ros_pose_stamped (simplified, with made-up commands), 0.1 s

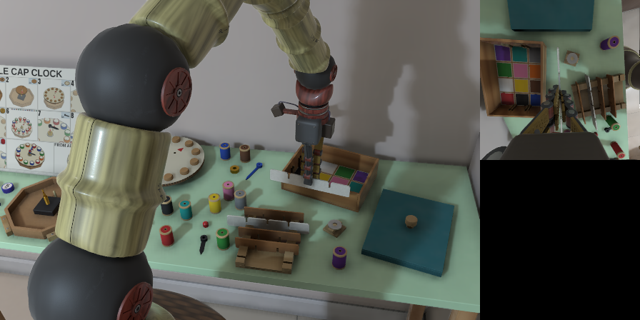R 659 -107 110, -2 1 -100, -100 7 2, 2. Base. Camera -217 -280 843, 74 29 -61, 33 -94 -5
pose: {position: {x: 0.6585, y: -0.1072, z: 0.1095}, orientation: {x: 0.683, y: -0.730, z: -0.010, w: 0.004}}
gripper: {position: 0.0020}
base: {forward: 0.0000, left: 0.0000, turn_left: 0.000}

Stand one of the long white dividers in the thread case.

pose: {position: {x: 0.7113, y: -0.1207, z: 0.1059}, orientation: {x: 0.664, y: -0.748, z: -0.006, w: 0.000}}
gripper: {position: 0.0000}
